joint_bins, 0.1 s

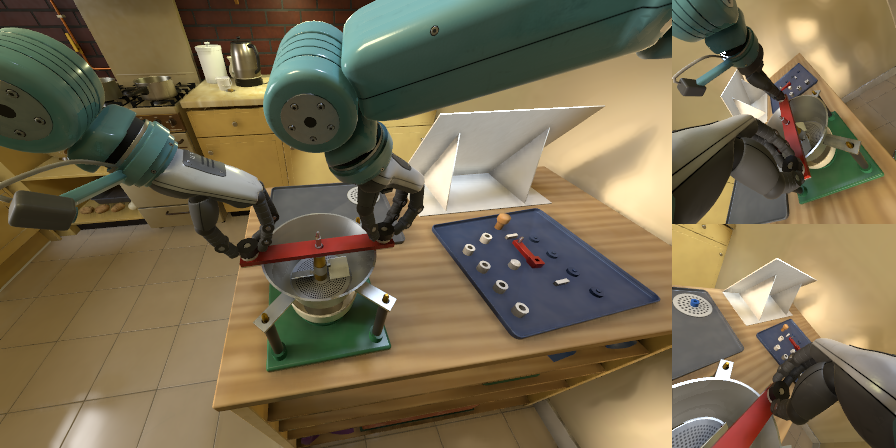R joints 142 4 -110 101 109 -101 147, 442 -59 1057, 0 1 -100, 45 -90 -1, 20, tips 9 29 123, 25 61 125, 7 66 125. L joints 127 59 -94 129 106 -59 9, 401 134 1059, 0 0 -100, -45 89 0, 20, tips 20 -28 124, 24 -64 126, 5 -61 125. Torso joints 240. Base. Camera 180 3 1300, 74 2 -67, 3 -100 0

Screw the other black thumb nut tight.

132 121 120 120 140 127 136 13 130 128 128 128 128 128 128 128 128 124 125 130 120 139 123 106 13 128 128 128 128 128 128 128 128 128 128 128 128 128
